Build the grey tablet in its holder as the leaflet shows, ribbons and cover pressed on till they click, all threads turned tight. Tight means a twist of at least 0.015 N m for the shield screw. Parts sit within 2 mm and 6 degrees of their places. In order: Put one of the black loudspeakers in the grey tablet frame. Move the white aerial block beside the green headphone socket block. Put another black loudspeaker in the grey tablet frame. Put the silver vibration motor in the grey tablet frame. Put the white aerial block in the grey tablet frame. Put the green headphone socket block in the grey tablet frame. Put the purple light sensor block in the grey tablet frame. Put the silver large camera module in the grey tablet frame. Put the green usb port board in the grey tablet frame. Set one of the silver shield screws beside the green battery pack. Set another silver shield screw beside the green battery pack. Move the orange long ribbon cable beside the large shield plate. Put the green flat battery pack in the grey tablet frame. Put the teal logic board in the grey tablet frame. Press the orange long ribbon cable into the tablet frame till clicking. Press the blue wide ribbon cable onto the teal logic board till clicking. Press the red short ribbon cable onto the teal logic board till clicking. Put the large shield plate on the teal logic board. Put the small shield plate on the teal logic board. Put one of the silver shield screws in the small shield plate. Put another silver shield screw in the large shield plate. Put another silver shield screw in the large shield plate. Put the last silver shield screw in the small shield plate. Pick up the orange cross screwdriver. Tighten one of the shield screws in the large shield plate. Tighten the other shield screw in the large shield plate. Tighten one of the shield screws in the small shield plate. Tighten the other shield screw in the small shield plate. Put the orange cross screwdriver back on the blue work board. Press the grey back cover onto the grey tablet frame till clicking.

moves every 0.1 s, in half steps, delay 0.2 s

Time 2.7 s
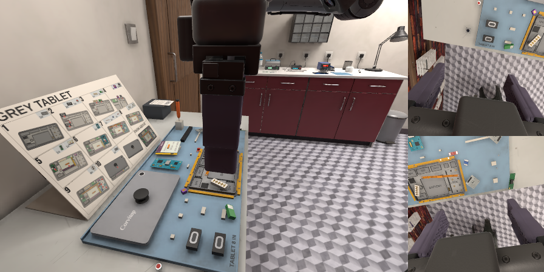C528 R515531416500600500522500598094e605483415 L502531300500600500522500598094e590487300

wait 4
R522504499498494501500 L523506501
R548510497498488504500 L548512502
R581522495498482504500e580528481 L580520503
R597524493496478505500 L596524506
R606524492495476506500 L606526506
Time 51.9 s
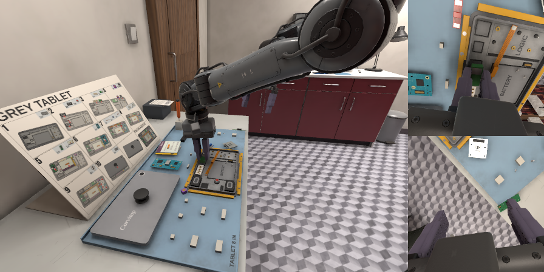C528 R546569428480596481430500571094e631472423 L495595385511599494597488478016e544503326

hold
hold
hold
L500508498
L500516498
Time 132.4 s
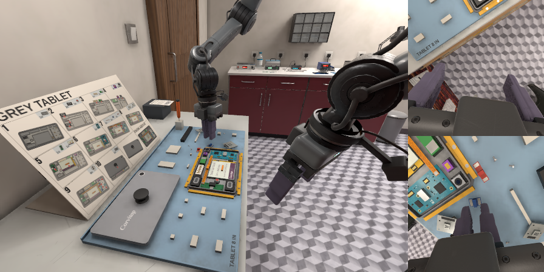C528 R502593413505600495420507560016e536489475 L537571323484596523582500557093e614470279

R502520500
R498510500
hold
hold
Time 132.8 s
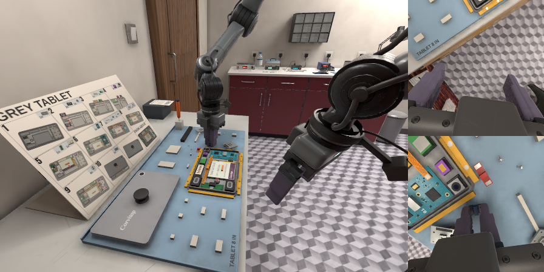C528 R502599413501600500420500560016e537492472 L537571323484596523582500557093e614470279

R500500500500500500494
hold
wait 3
R500498500500500500497
hold
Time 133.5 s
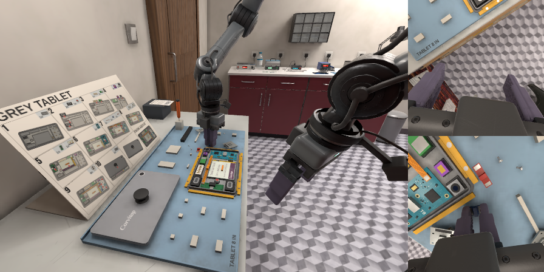C528 R502599413500600500420500560010e536492472 L537571323484596523582500557093e614470279

R500500500500500500497
hold
hold
R500500500500500500504
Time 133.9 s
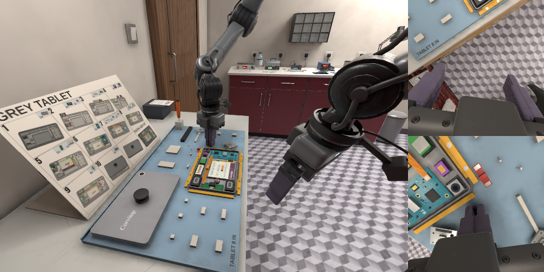C528 R502599413500600500420500560005e536492472 L537571323484596523582500557093e614470279

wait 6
R500484500
R502470500
R505472493500508500500
R511480483500520500500
R523486464500544500500
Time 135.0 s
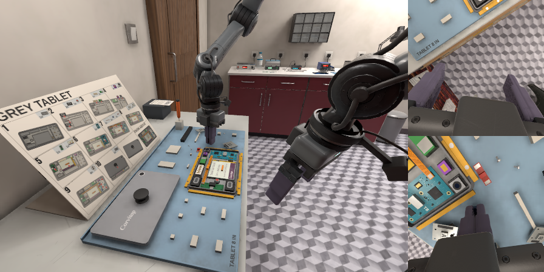C528 R502596413500600500420500560005e537491473 L537571323484596523582500557093e614470279

R533490447500566500500e540526470
R540496436500578500500e549530462
R540500436500582500500e554532457
R542508436500582500500
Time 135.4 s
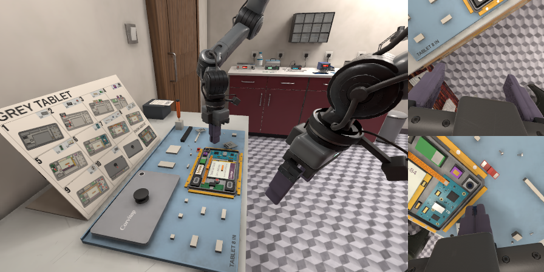C528 R507592406500600500443500582005e543495470 L537571323484596523582500557093e614470279

R540514436500580502500
R534516449500564502500
R523514466500544500500
R509508483500522500500
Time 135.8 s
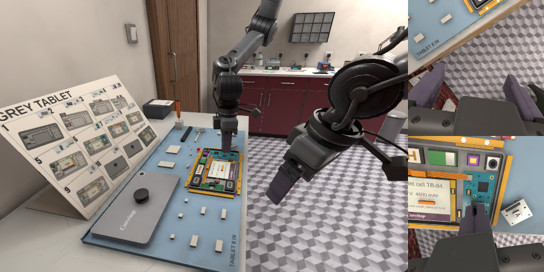C528 R516594391500600500502500600005e555501460 L537571323484596523582500557093e614470279

hold
hold
hold
R502504500498500500500
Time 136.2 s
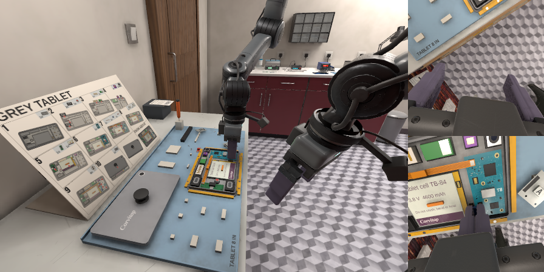C528 R519596387500600500523500597005e558502456 L537571323484596523582500557093e614470279

R502508502
R502510502
R500508500
hold
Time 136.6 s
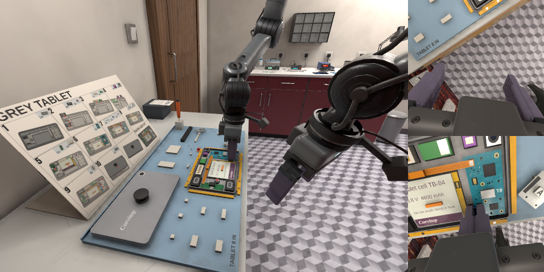C528 R519597387500600499523501597005e558502456 L537571323484596523582500557093e614470279

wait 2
R502504500
R500508500
R500510500
R500512500
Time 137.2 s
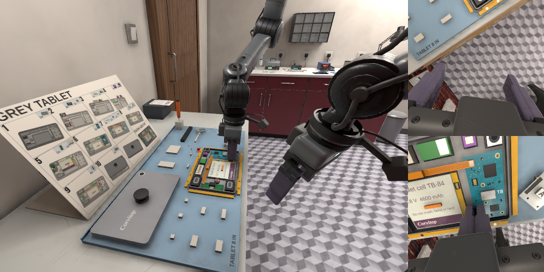C528 R519597387500600499522501597005e558502456 L537571323484596523582500557093e614470279

hold
hold
R500504502
R500496502
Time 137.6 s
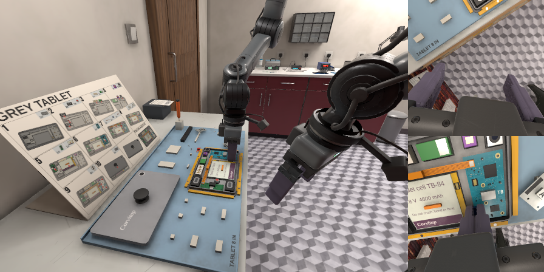C528 R519598387500600499522501597005e557502456 L537571323484596523582500557093e614470279

R500494502
hold
hold
R500494500502500500510
R500494502502500500506
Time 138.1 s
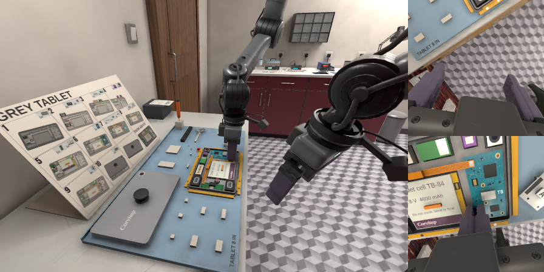C528 R519598387500600499522501597005e558502456 L537571323484596523582500557093e614470279

hold
hold
hold
hold
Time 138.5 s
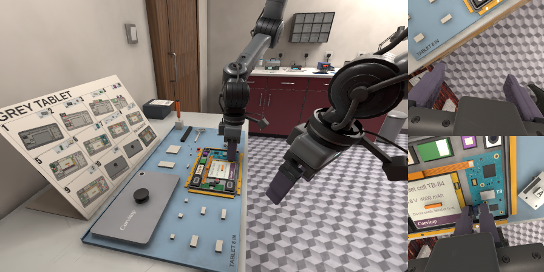C528 R519597387500600500522500597015e558502456 L537571323484596523582500557093e614470279

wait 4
R500500498
hold
R502500498
hold
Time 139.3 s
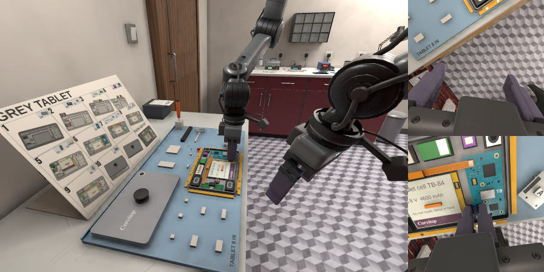C528 R519597387500600500522500597011e558502456 L537571323484596523582500557093e614470279

hold
hold
R500484500
R498472500500504500517e507498507
R489478507500514500500
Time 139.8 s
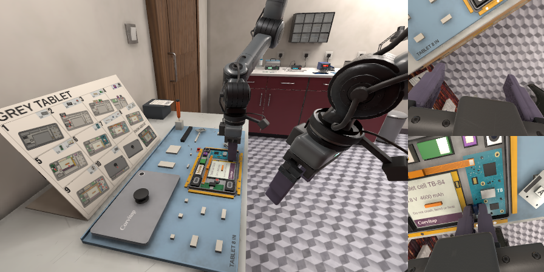C528 R519597387500600500522500597011e558502456 L537571323484596523582500557093e614470279

R473490514500528500500
R458496522500550500500
R443498531500570500500
R435498536500580500500
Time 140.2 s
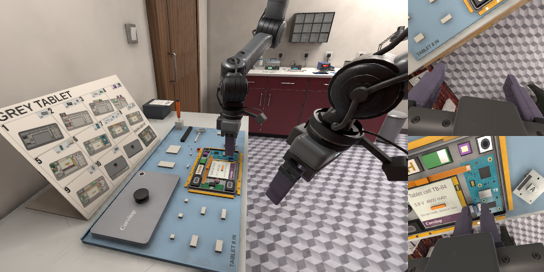C528 R517592388500600500533500594024e560502456 L537571323484596523582500557093e614470279

R433498536500580500500
R435498536500580502500
R435498536502580502500e493504470
R433498536502580500500e485504467
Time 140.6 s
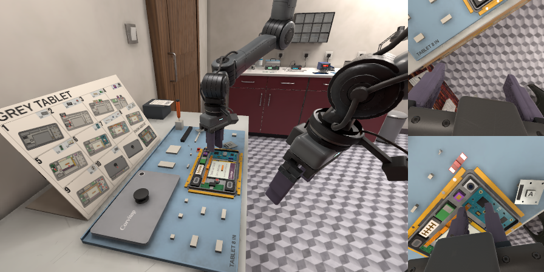C528 R503592395500600499579500561028e565504450 L537571323484596523582500557093e614470279

R433498534500578502500e483504465
R450500527500562502500e486502475
R468498519500542500500
R481498510500522500500
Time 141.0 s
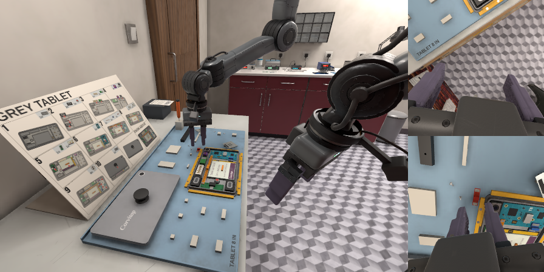C528 R489592403500600500600500504028e563505442 L537571323484596523582500557093e614470279

hold
hold
hold
R500500500500500500494
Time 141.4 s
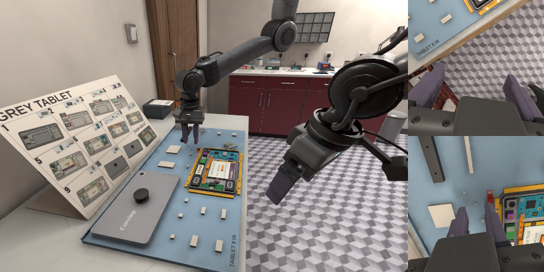C528 R484592406500600499599500484028e562505439 L537571323484596523582500557093e614470279

hold
hold
hold
R500500500500498500494
hold
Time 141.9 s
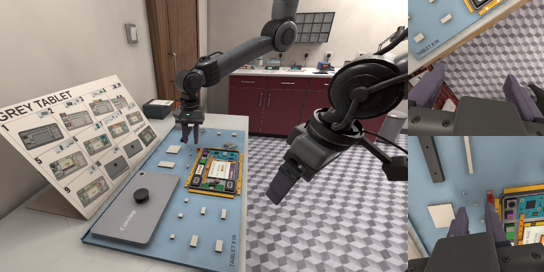C528 R484592406500600500599500484023e562505439 L537571323484596523582500557093e614470279

R500500500500500502495
hold
R500502500
R498510500500504500500
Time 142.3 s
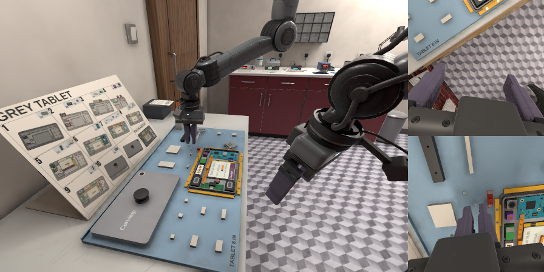C528 R484592406499600500599500485012e562505440 L537571323484596523582500557093e614470279

R498522500502508500500
R500530500502508500500
R500532500500506500500
R502524500
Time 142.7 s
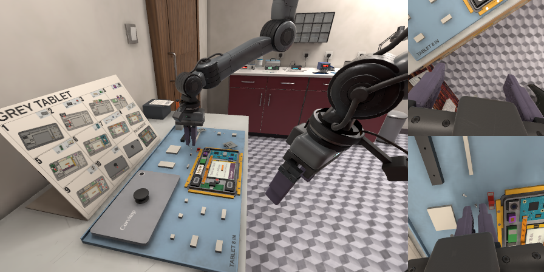C528 R484594406499600500598501481012e561505439 L537571323484596523582500557093e614470279

R500514500
hold
hold
R500500500
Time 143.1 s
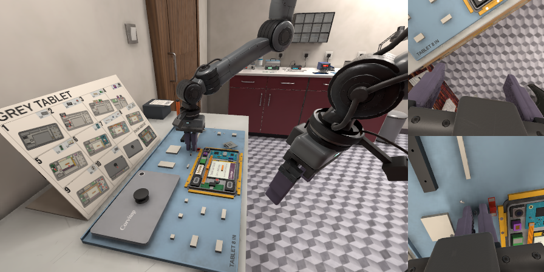C528 R484599406499600500598501479012e559505438 L537571323484596523582500557093e614470279

hold
R500500502500500500497
hold
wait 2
R500500500500500500497
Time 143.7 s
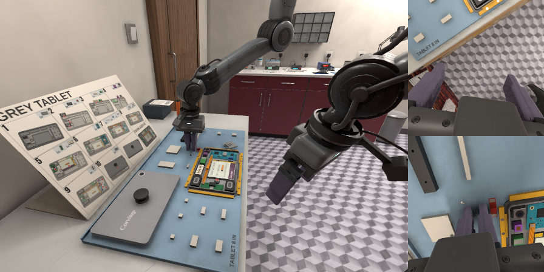C528 R484600406499600500598501479012e559505438 L537571323484596523582500557093e614470279

hold
hold
hold
hold
R500500500500500500506
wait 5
R500484500
R500472500500498500500
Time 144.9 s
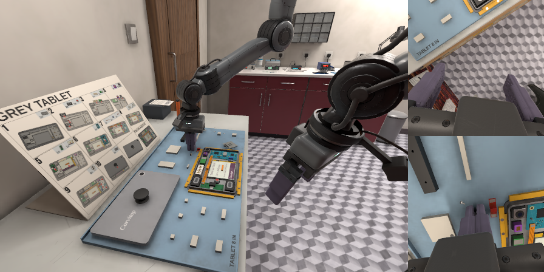C528 R484600406499600500598501479005e559505438 L537571323484596523582500557093e614470279

R500480500500484500500
R500496498500466500500
R498502496500444498500e478496522
R498502496500426498500
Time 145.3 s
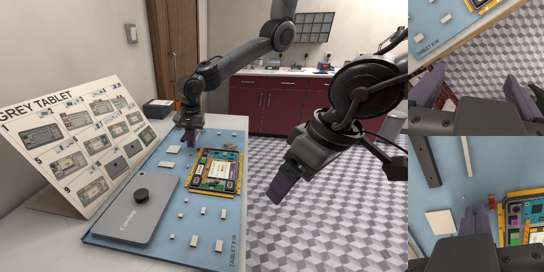C528 R484596406499600500599501484005e560505439 L537571323484596523582500557093e614470279

R496502496500418500500
R497502494498418500500
R497502494500418500500
R497502494500418500500e458488524
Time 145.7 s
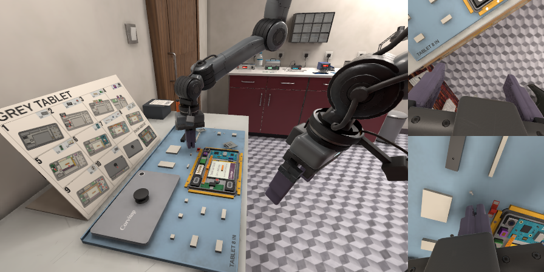C528 R483596405499600500594501535005e555504444 L537571323484596523582500557093e614470279

R498504496500418498500
R498504496500422498500
R500506496500436498500
R500506498500456500500
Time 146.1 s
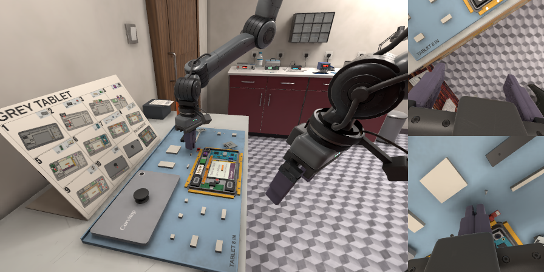C528 R483597404499600500555500584005e546502450 L537571323484596523582500557093e614470279

R498510500500478500500
R500512500
R500508498
hold
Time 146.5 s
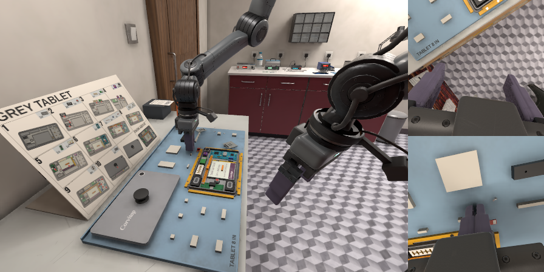C528 R483598404500600500522500598005e541500451 L537571323484596523582500557093e614470279

hold
R500500500500500500510
R500500500500500500508
hold
hold
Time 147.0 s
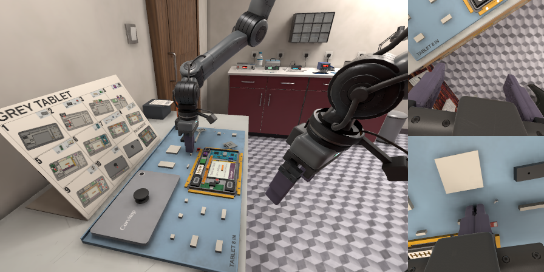C528 R483600403500600500522500598005e540500451 L537571323484596523582500557093e614470279

hold
hold
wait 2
R500486500
R504468502500500500504
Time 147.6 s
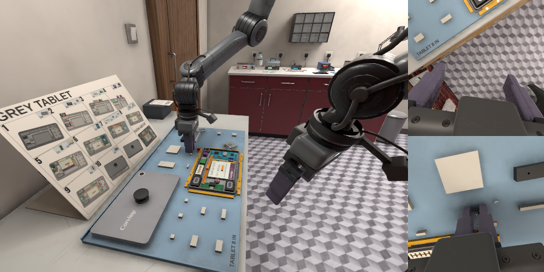C528 R483599403500600500522500598013e540500451 L537571323484596523582500557093e614470279

R521450510e530504525
R538444517
R529462513500500500500
hold
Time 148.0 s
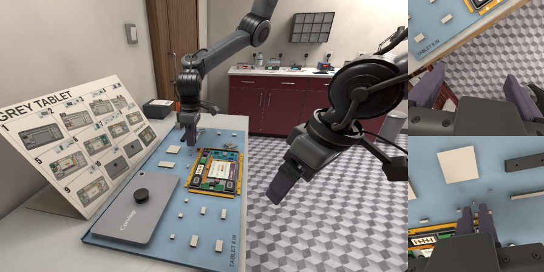C528 R486591405500600500522500598015e544500454 L537571323484596523582500557093e614470279

hold
hold
hold
hold
